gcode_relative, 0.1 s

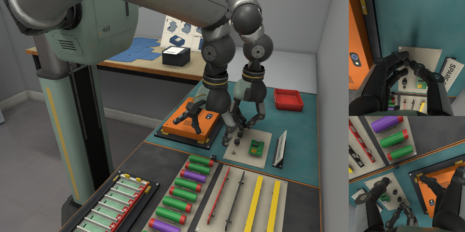R 508 -145 66, -3 2 -100, -96 27 3, 68, tips 0 -49 145, 23 101 131, 0 37 147, -23 103 129. L 575 -4 39, -3 0 -100, 100 -1 -3, 11, tips 0 15 145, 23 -5 145, 0 -14 147, -23 -3 145. Base. Camera 668 -722 467, -36 79 -50, 91 41 -1

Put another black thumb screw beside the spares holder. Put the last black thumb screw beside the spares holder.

T1 G91 G1 X3.0 Y-4.0 Z-0.4 A-0.1 B-0.1 C4.0 S49.2
T1 M100 (thumb) 0.0 2.5 0.1
T1 M100 (middle) 0.0 -3.6 0.1
T2 G91 G1 X-0.4 Y-0.2 Z-0.2 A-0.1 B-0.1 C-0.1 S0.0
